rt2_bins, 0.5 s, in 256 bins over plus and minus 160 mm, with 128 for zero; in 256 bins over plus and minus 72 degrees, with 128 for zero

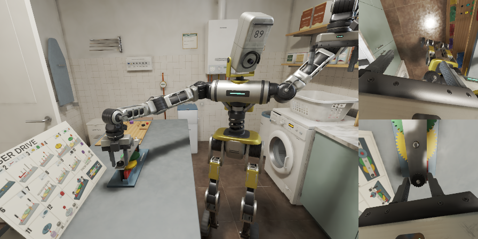R 583 -417 103, 0 0 -100, -52 85 0, 42. L 229 332 465, 0 0 -100, 0 -100 0, 110. Base. Camera 1071 85 507, -87 -39 -32, -40 92 -3

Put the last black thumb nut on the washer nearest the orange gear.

0 93 110 168 128 128 141 158 128 128 128 128 128 128 0 128 128 128
